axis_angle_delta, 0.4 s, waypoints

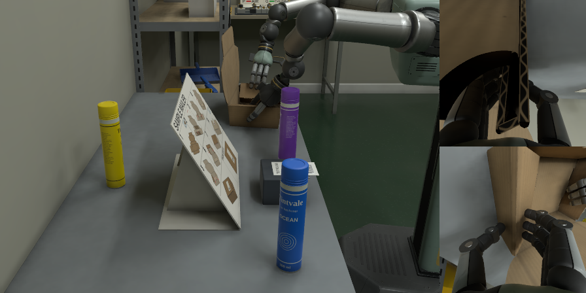R 611 -158 72, 12 49 -86, -10 87 48, 30, tips 0 -22 144, 23 28 146, 0 25 146, -23 24 146. L 598 102 38, 61 -1 -80, 1 100 -1, 3, tips 0 10 143, 23 -11 144, 0 -10 145, -23 -10 145. Base. Camera 378 1672 624, 19 -89 -40, -98 -20 -1

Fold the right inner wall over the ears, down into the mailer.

right position: 0.0 -0.1 -1.4; rotation: -0.80 -0.58 -0.17 4.9; gripper: 2.4; thumb: 0.0 0.4 -0.1; index: 0.0 -0.4 0.0; middle: 0.0 -0.3 0.0; ring: 0.0 -0.2 0.0
left position: 0.0 0.1 -0.5; rotation: 0.43 0.90 -0.02 0.6; gripper: 0.0; thumb: 0.0 -2.6 -1.5; index: 0.0 1.4 -0.6; middle: 0.0 1.4 -0.7; ring: 0.0 1.4 -0.6
base: 0.0 0.0 0.0
